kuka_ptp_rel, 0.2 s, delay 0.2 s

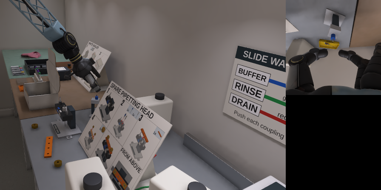R joints -9 38 0 101 -49 11 -29, 886 99 153, 56 -5 -82, 8 100 0, 30, tips 0 -28 158, 30 124 157, 0 25 161, -30 124 157. Torso joints 478. Camera 636 -1048 592, 38 85 -37, 92 -37 8

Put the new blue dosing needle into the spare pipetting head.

PTP_REL {A1 -2.58, A2 1.61, A3 -3.54, A4 0.41, A5 -0.58, A6 -2.71, A7 2.06}
GRIP(30.4)
